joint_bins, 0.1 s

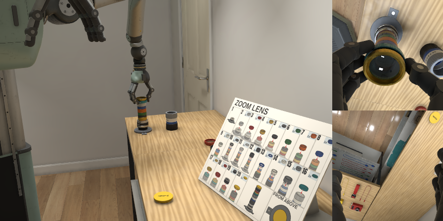R joints 135 -2 -116 81 -71 48 81, 515 44 1348, 0 0 -100, 0 100 0, 126, tips 0 -75 145, 23 74 147, 0 74 147, -23 74 147. L joints 1 108 -130 92 38 16 -17, -130 684 1011, -1 0 -100, 26 96 0, 50, tips 0 30 144, 23 -26 146, 0 -37 147, -23 -29 146. Torso joints 921. Base. Camera 1231 -270 1363, -75 61 -24, 64 77 -5

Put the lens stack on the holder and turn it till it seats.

128 128 128 128 128 128 128 255 128 128 128 128 128 128 128 128 128 128 128 128 128 127 128 127 128 128 128 71 128 128 128 128 128 128 128 128 128 128 128 128 128 128 128 128
